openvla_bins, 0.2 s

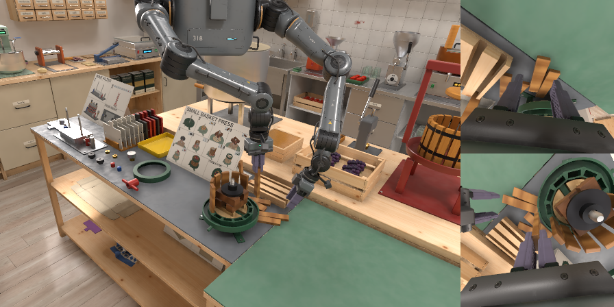R 103 55 1192, 1 88 48, -94 17 -28, 11. L 240 189 1255, -46 78 43, -12 43 -90, 49. Base. Camera 817, 5 -89 -46

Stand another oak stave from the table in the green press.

124 140 121 125 121 135 14 134 140 123 131 138 122 133 128 128 128
